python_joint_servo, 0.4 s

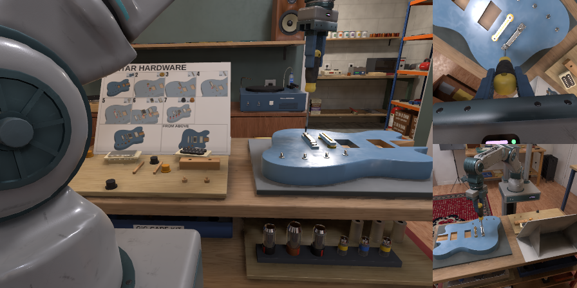R joints 29 49 -15 44 12 88 96, 604 -354 1123, 0 0 -100, -70 71 0, 31. Torso joints 546. Camera -96 -152 1134, 95 7 -31, 7 -100 -2
arm.servo_j([0.510, 0.861, -0.258, 0.777, 0.213, 1.532, 1.669])
arm.gripper.move(0.031)
torso.move(0.546)

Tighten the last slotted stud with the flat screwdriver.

arm.servo_j([0.576, 0.880, -0.091, 0.724, 0.089, 1.551, 0.760])
arm.gripper.move(0.022)
